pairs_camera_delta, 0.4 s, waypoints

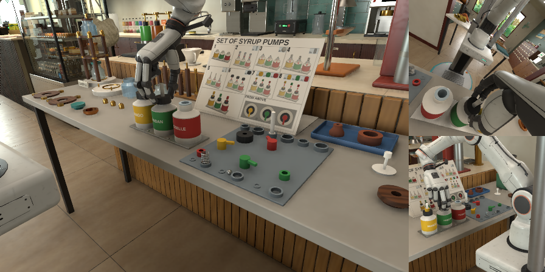R -131 -127 821, 4 91 40, -80 27 -53, 38, tips 19 37 176, 35 99 178, 9 94 177, -14 61 79, -31 60 72. Base. Camera 338, -4 -91 -41

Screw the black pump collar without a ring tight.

position x=+1 y=+1 z=-1 rotation rx=+0.1 ry=+1.3 rz=+0.4 grip=+1 thumb thumb_x=+0 thumb_y=-1 thumb_z=+0 index index_x=+0 index_y=+1 index_z=+0 middle middle_x=+0 middle_y=+1 middle_z=+0 ring ring_x=+0 ring_y=+0 ring_z=+0 little little_x=+1 little_y=+0 little_z=+0 | base forward=+0 left=+0 turn_left=+0.0
